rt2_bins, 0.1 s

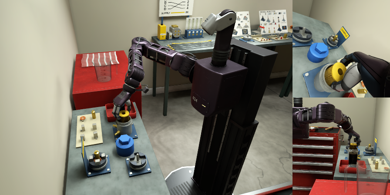R 437 -166 117, 0 0 -100, 97 26 0, 47, tips 12 8 104, 20 68 106, 5 66 105, -8 34 51, -18 34 46. Base. Camera 689 590 703, -38 -76 -53, -89 45 0

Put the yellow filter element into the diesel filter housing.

0 128 128 131 128 128 128 67 128 124 128 128 133 128 128 134 128 128 128 129 128 128 128 128 128 128
